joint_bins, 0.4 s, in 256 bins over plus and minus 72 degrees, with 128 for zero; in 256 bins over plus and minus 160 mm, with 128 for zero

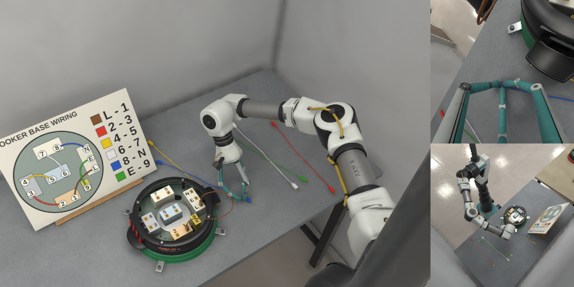R joints 89 34 -114 61 -70 95 -163, 510 -241 14, -50 -5 -87, 86 10 -50, 7, tips 0 -10 200, 8 5 200, -9 5 199. Torso joints 360. Base. Camera -43 218 1127, 54 -34 -77, -52 -85 1

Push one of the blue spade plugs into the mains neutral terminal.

128 135 129 135 130 125 139 11 128 128 128 128 128 128 128 128 128 128 128 128 128
